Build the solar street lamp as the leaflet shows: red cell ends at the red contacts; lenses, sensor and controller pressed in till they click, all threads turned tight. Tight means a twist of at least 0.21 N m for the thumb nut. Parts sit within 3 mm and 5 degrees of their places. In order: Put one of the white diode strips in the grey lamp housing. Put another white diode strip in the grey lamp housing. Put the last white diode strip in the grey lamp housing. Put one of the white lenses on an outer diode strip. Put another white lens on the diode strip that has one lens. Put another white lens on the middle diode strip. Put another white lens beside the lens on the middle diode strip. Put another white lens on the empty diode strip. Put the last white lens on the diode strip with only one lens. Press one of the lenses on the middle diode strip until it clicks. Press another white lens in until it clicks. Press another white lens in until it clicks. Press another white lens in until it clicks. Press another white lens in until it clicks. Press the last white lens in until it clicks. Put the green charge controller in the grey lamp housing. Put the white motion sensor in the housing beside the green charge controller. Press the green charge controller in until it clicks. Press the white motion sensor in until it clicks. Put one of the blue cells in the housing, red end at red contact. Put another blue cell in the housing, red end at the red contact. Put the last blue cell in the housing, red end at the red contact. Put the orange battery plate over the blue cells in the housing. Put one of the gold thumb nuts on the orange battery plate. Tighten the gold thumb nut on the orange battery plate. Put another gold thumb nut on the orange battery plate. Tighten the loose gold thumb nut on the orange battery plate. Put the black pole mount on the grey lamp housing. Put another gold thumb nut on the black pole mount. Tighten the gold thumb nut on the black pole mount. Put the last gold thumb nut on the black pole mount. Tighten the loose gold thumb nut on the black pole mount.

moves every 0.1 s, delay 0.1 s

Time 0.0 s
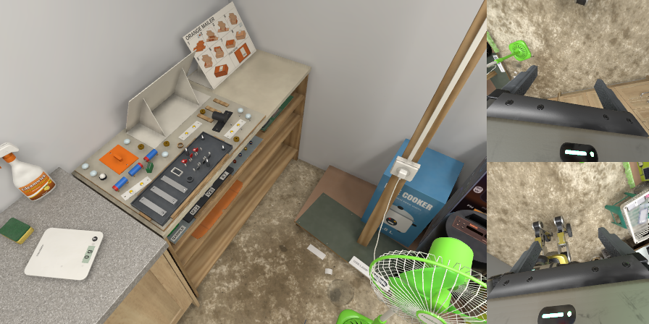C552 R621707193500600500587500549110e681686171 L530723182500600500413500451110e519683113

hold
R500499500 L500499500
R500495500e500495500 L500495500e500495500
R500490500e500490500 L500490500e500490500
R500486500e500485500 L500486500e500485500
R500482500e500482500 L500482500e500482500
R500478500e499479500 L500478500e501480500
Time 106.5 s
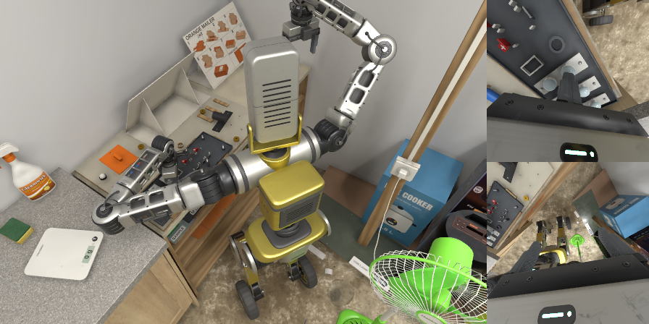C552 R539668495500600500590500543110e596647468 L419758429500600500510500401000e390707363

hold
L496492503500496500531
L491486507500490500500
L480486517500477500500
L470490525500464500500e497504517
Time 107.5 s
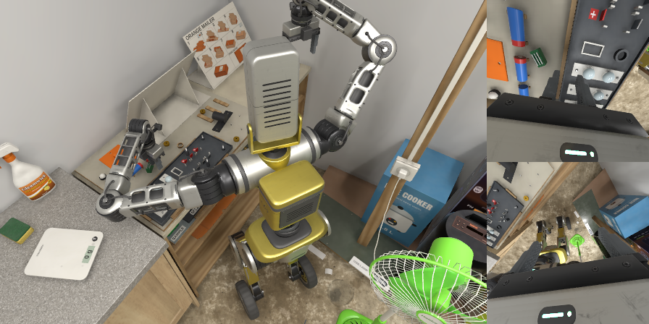C552 R539668495500600500590500543110e597647468 L394752448501600500589499455031e388712377

L468510526500463501500
L478513518500475501500
L489515509501487501500
L496512503
L499507501500499500500
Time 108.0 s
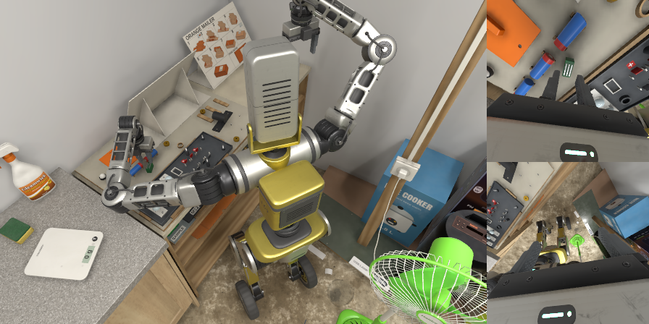C552 R539668495500600500590500543110e596647468 L384758456500600501600500494031e388715384

L500504500500500500500
hold
hold
hold
hold
L501510501500501500500
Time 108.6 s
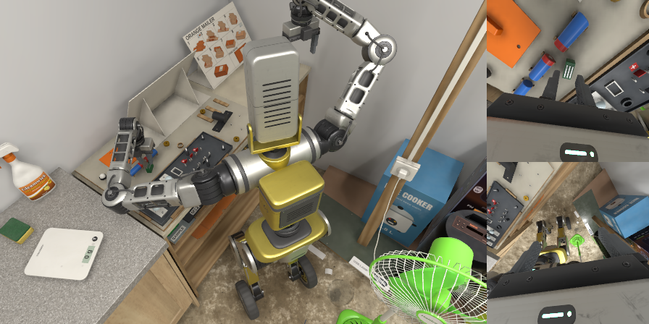C552 R539668495500600500590500543110e596647468 L384759456500600501600500494031e388716384

L501520501499502500500
L501524500
L500520500
L500512500
hold
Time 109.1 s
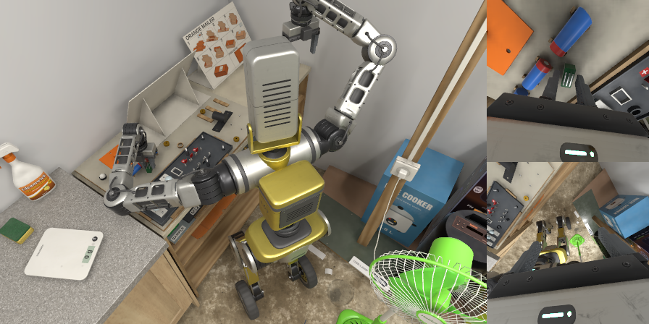C552 R539668495500600500590500543110e596647468 L384769456500600500600500492031e388718384

hold
hold
L500500500500500500469
hold
hold
